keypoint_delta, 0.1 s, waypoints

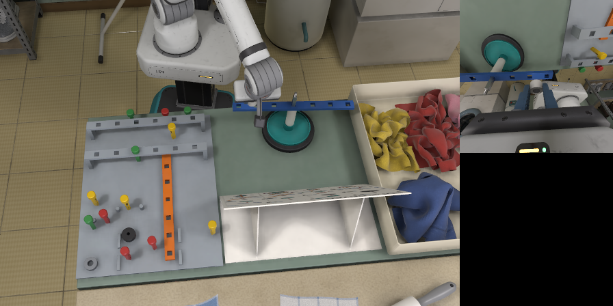R 70 1003 748, -5 91 41, -99 -1 -11, 25. Camera 1208, 1 87 50, 100 -1 0

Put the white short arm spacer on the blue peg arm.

R559490509478500499526500505
